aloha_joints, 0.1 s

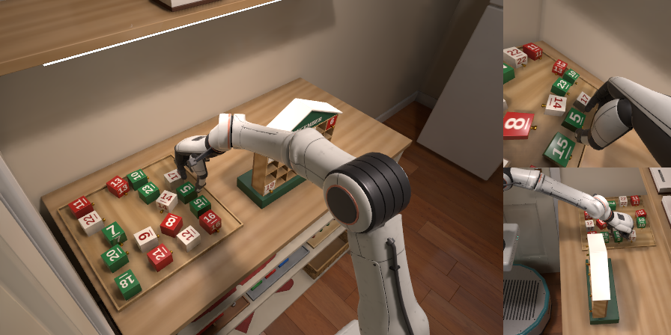R joints 2 26 91 15 33 -36, 758 49 69, -1 10 -100, 99 17 0, 29, tips 22 31 177, 22 101 178, 8 61 105, -14 57 94, -31 55 85. Torso joints 448. Base. Camera 89 345 852, 55 -44 -71, -58 -81 6
[0.034, 0.450, 1.594, 0.270, 0.583, -0.625, 0.21, 0.022, 0.031, 0.177, 0.022, 0.101, 0.178, 0.008, 0.061, 0.105, -0.014, 0.057, 0.094, -0.031, 0.055, 0.085, 0.448, 0.000, 0.000, 0.000]

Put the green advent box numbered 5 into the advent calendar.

[0.033, 0.469, 1.607, 0.305, 0.554, -0.653, 0.22, 0.022, 0.031, 0.177, 0.022, 0.101, 0.178, 0.008, 0.061, 0.105, -0.015, 0.057, 0.094, -0.030, 0.055, 0.085, 0.448, 0.000, 0.000, 0.000]
